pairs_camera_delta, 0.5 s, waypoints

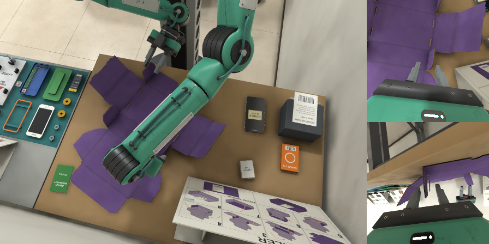R -117 -202 971, -50 85 17, 82 53 -23, 40. L -84 99 817, 27 0 96, 82 53 -23, 40. Base. Camera 876, -2 -38 -93

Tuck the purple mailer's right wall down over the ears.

R: position x=-10 y=+11 z=+2 rotation rx=-12.7 ry=-8.2 rz=+3.1 | L: position x=+10 y=+1 z=+48 rotation rx=+5.0 ry=+3.5 rz=-1.3 | base forward=+0 left=+0 turn_left=+0.0
